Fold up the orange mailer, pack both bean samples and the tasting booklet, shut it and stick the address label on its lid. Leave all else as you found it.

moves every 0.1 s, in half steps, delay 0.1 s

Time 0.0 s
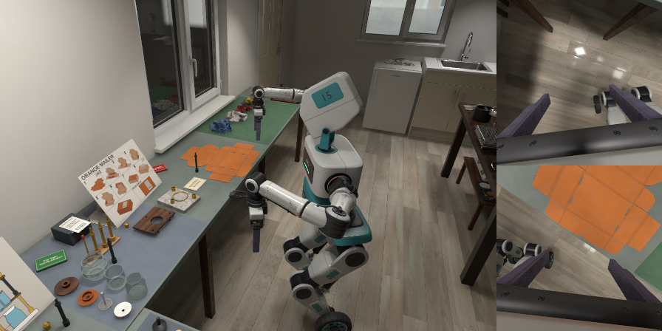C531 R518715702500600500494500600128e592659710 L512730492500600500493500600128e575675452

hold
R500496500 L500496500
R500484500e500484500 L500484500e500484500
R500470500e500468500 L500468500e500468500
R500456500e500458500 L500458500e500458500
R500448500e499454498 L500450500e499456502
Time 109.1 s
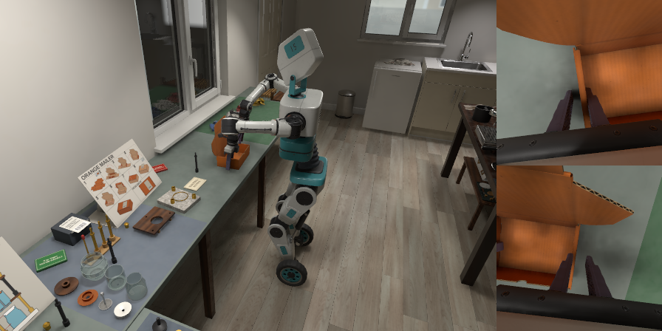C531 R490749745486599504530500595027e542660800 L474766688487599505530500595028e481665618

R501528504
R501528504
hold
hold
L501508502
L503500505
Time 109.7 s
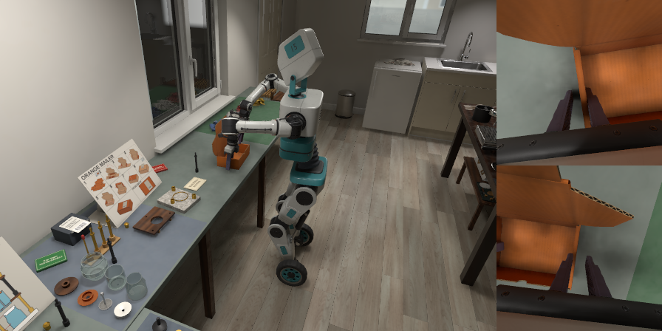C531 R490750745486599503530501595027e542660800 L474766688486599505530500595028e481665618

L503488511
L499474516
L492452512
L487436509
L491434504
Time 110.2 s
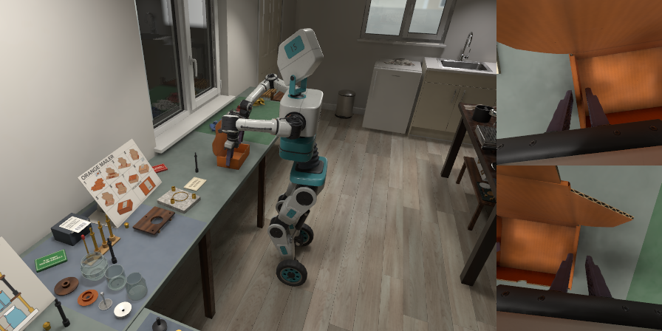C531 R490750745486599503530501595027e542660800 L474758690486599504530500595028e482662619

L494442498e506464487
L493464490e506470487
L492488483e503488482
L494508486
L496520493
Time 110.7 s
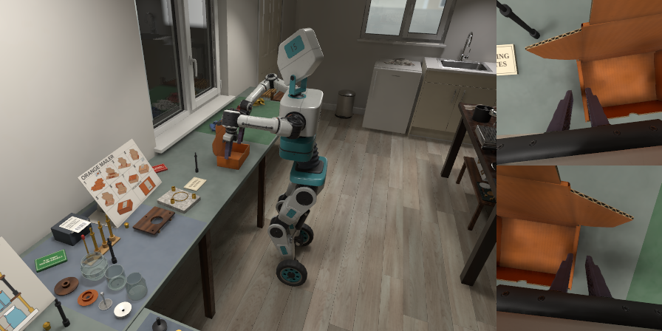C531 R490750745486599503530501596027e542660800 L472747688486599504530500595028e483654615

L497524497
L496522499
L496526499
L496530499
hold
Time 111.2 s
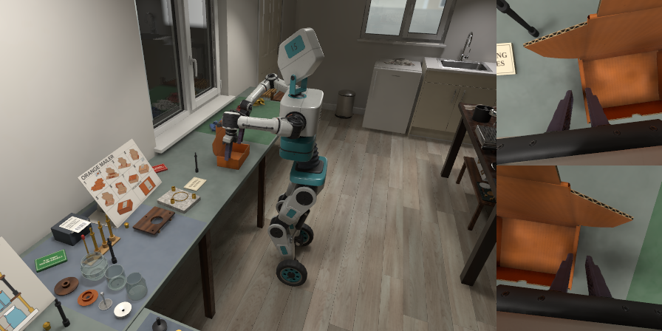C531 R490750745486599503530501595027e542660800 L472749688487599505530499595028e483656614

hold
R510488501504500499500 L510484488498500506500
R521450500504500501500 L521446479501496511500
R533420509503500505500 L516434467502484509500
R547420524 L505452454500474500500
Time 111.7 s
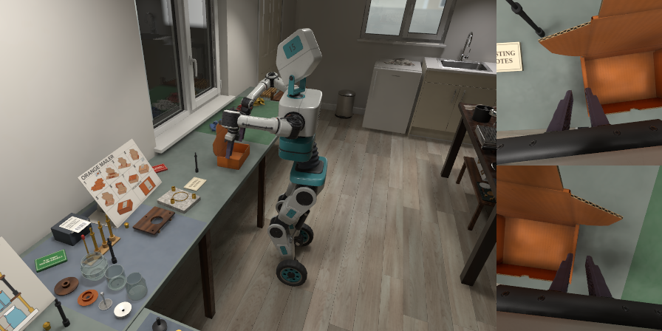C531 R493743745485599504530500596028e544658801 L475742685482598506528499596028e484652611

R553436540 L493474444500468494500
R556448552501498496500 L489484438498464491500e516488451
R561452555499496496500 L487488436498462491500e518492453
R562450553 L484488439498462491500e518498453
R561450555501498496500 L481490443498464491500e516502459
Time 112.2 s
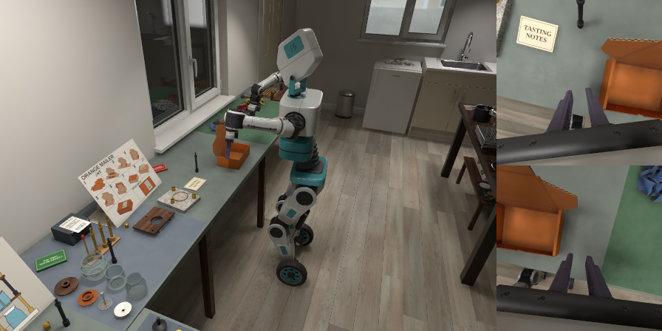C531 R508726758485599504528501596028e564652811 L473736668487599501495499600028e489648597

R556456552501498496500 L476490447500464494506e514504465
R535474531499498496500 L468490453500464494500e512502472
L462492458499462496519
R499502502 L454494464496462499500
L448492470498464501528
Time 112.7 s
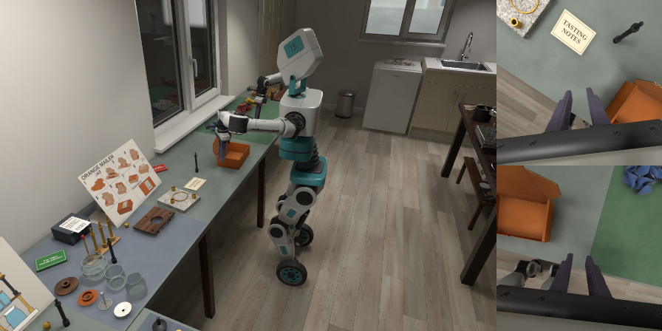C531 R517718766487599503526500596028e581654816 L465733655493600497460500592043e493648588

L445492476497464503500
L440494478497462503513
R500500500 L435494481497462503500
L434492483497464503513
L436492484497464503500
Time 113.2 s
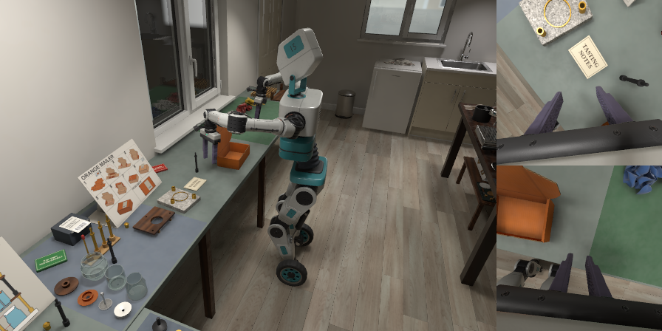C531 R518718766487599504527500596028e580654816 L448731648494599492430501572082e492649590

L436494484497462503512e489496532
L440500485496462505500
L446508486496464505506
L452532486499474504500
L459558490499482502500
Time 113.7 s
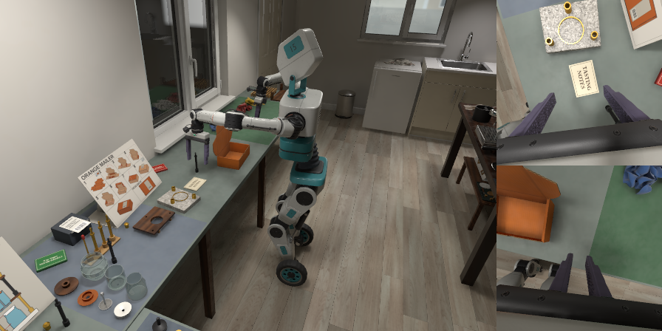C531 R518718766487599504527500596028e580654816 L432731644495599488410501543103e488649599

L476586495
L492596498499498502500
L501562498
L502520501
hold
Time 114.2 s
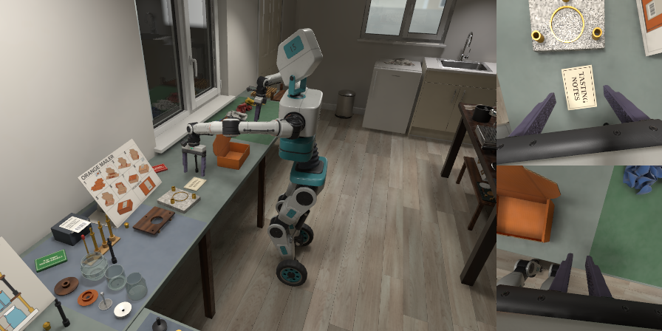C531 R517718766487599504527500596028e580654816 L428749643495599487407501538103e484660604

hold
hold
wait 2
R502500501 L498498499
hold
hold
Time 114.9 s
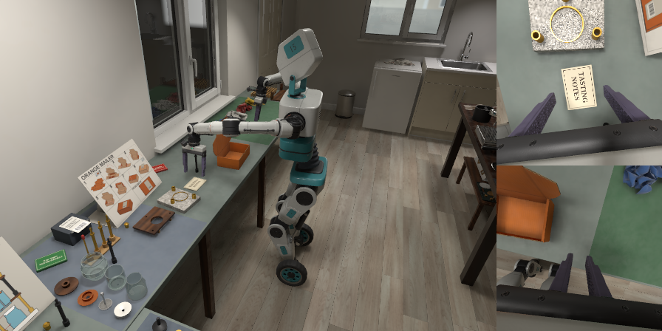C531 R518718766487599504527500596028e581654816 L428749643495599487408500538103e484660604

hold
L501532498
L500562494
L500566492
L499556496
L501550498
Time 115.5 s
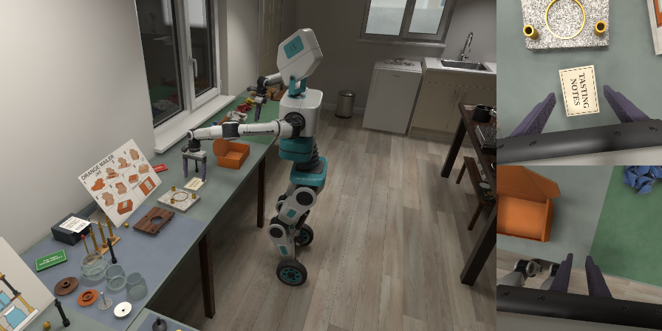C531 R518718766487599504527500596028e581654816 L428759642495599487408501538103e484665605

L500542500
L499524502
L500508500
L500508500500500500495e499496504
hold
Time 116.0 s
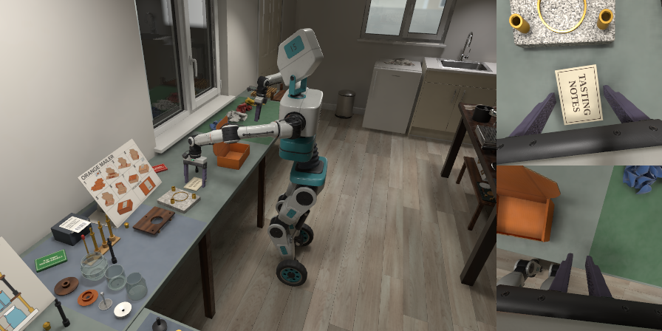C531 R518718766487599504527500596028e581654816 L428767641495599487407500538103e483669606

hold
hold
hold
L501508498500500500495
hold
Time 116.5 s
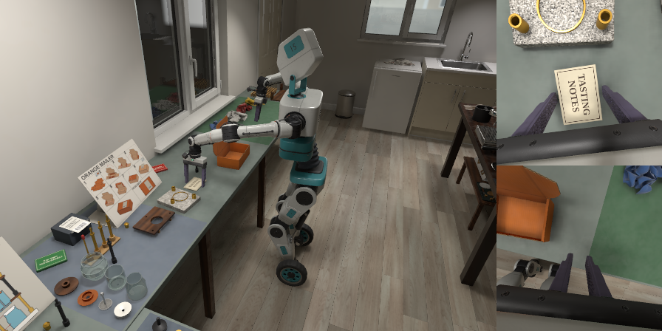C531 R518718766487599504527500596028e581654816 L427767642494599487408500538098e483668607

L501508498500500500495
hold
L501508498500500500495
hold
L501508498500500500495
